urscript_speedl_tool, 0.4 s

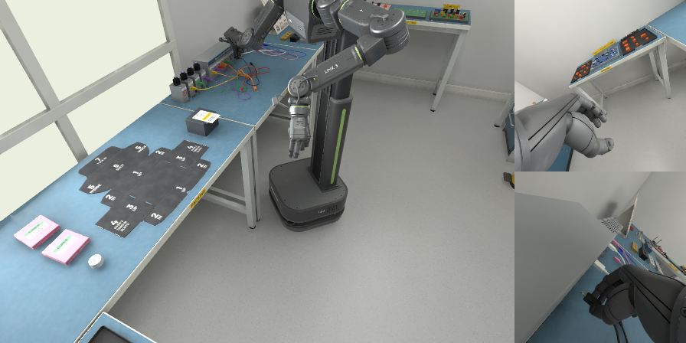R -165 819 1996, -6 100 3, 40 0 92, 7, tips 13 29 104, 20 48 105, 6 48 105, -9 36 47, -18 35 43. L 89 646 791, -9 100 0, -1 0 100, 26, tips 13 -20 104, 20 -59 106, 5 -59 105, -8 -34 56, -18 -33 50. Base. Camera 1677, -3 68 73, 100 4 0

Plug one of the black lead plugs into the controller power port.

speedl(in_tool([0.031, 0.001, 0.003, 0.00, 0.00, 0.00]), a=5) # right
rq_move(255) # right
set_thumb([0.000, 0.000, 0.000]) # right
set_index([0.000, 0.000, 0.000]) # right
set_middle([0.000, 0.000, 0.000]) # right
set_ring([0.000, 0.000, 0.000]) # right
set_little([0.000, 0.000, 0.000]) # right
speedl(in_tool([0.000, 0.000, 0.000, 0.00, 0.00, 0.00]), a=5) # left
rq_move(174) # left
set_thumb([0.000, 0.000, 0.000]) # left
set_index([0.000, 0.000, 0.000]) # left
set_middle([0.000, 0.000, 0.000]) # left
set_ring([0.000, 0.000, 0.000]) # left
set_little([0.000, 0.000, 0.000]) # left
set_base([0.000, 0.000, 0.000])
